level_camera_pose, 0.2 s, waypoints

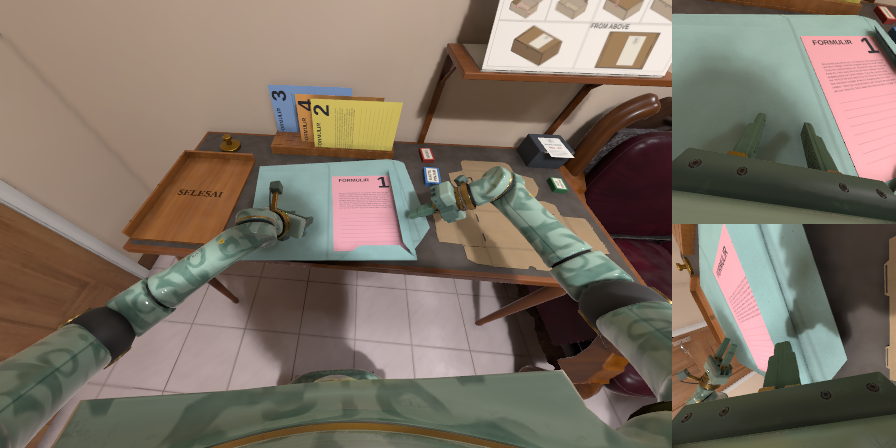R 224 509 400, -73 67 14, 66 74 -12, 0. L -102 516 393, 28 69 67, 93 -1 -38, 48. Base. Head -3 54. Camera 572, 0 81 58, 100 0 0
R556627350427567514566574488000 L475629348528569567593499462048 B500500500 E500500

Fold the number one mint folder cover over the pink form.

R555632350427567514566574488000 L474629337529563572593499463032 E499499
